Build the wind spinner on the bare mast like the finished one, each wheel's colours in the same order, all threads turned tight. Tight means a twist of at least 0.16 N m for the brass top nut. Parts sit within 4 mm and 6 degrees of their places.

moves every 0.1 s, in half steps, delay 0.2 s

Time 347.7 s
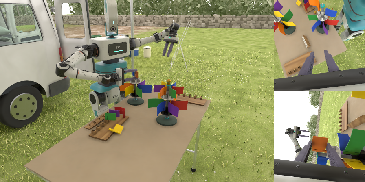C522 R494611626582505558495600499054e368585575 L560588685468591472433500574038e550558765

R500502502502488494500
hold
hold
hold
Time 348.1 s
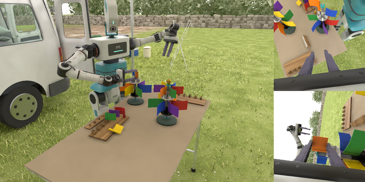C522 R494611627577501564499600499054e372585573 L560588685468591472433500574038e550558765

hold
R500504498
R500508500
R500510500
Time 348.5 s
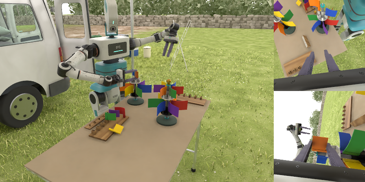C522 R494611627577501564499600499054e372585573 L560588685468591472433500574038e550558765

R500510500
R500510500
R500510500
R500510500
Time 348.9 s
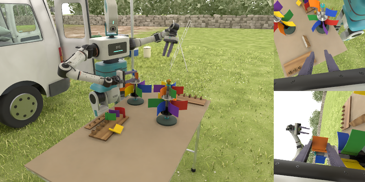C522 R494614627577501564499600499054e372587574 L560588685468591472433500574038e550558765

R500512500
R500512500
R500510500
R500510500
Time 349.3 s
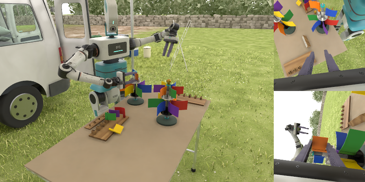C522 R494616627577501564499600499054e373588574 L560588685468591472433500574038e550558765

R500510500
R500510500
R500510500
hold
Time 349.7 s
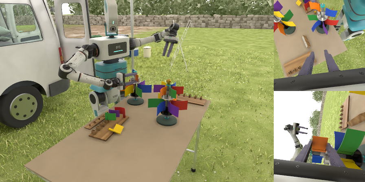C522 R494618627577501564499600499054e373589574 L560588685468591472433500574038e550558765

hold
hold
R500502500500500502512
hold
hold
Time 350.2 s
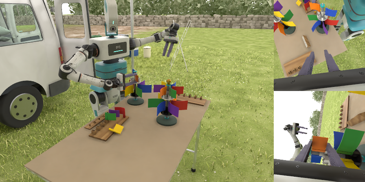C522 R494619627577501564499600500054e373589574 L560588685468591472433500574038e550558765

hold
hold
hold
R481498483
R459500463498502500500
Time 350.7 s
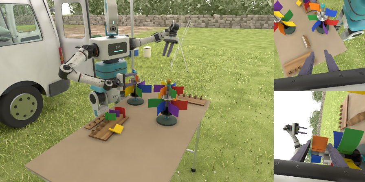C522 R494619627577502564498600500066e373589574 L560588685468591472433500574038e550558765

R448508439497504510500
R449516423495508520500
R460522419494510528500
R473526424492512533500
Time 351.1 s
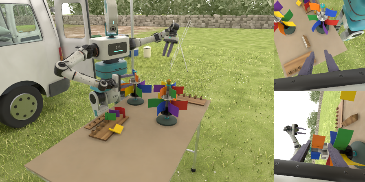C522 R484621614579509561490600497066e363582576 L560588685468591472433500574038e550558765

R481528429492512533500
R485528433492512533500
R488528435492512535500
R490528435490514535500
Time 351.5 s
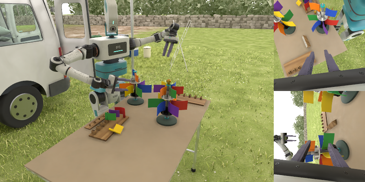C522 R479627598579532552466594493066e358575578 L560588685468591472433500574038e550558765

R492528436490514535500
R492526438492512535500
R490526441492512533500e521480487
R490526441492514533500e527478484
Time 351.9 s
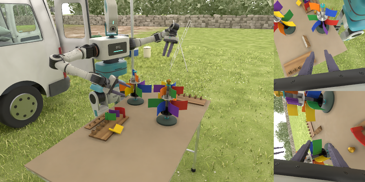C522 R476633584572556542442581492066e360572577 L560588685469591472433500574038e550558765

R492526442492514535500
R492526442490512535500
R490526443490512535500
R490526443490514533500
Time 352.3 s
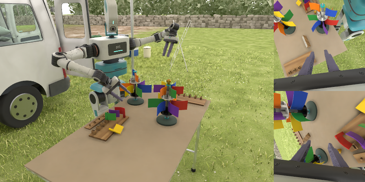C522 R474639571558575531422563494066e367567573 L560588685469591472433500574038e550558765

R490524443490514533500
R490524443490514533500
R488524445490514535500
R488522445490512535500e569476489
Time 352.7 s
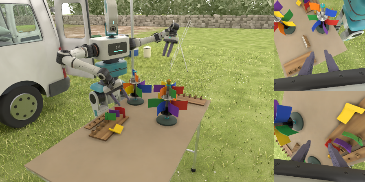C522 R472644558540589521409541499066e378563570 L560588685469591472433500574038e550558765

R488522447490512533500
R488522449490514531500
R488524449488514533500
R489524453488514533500
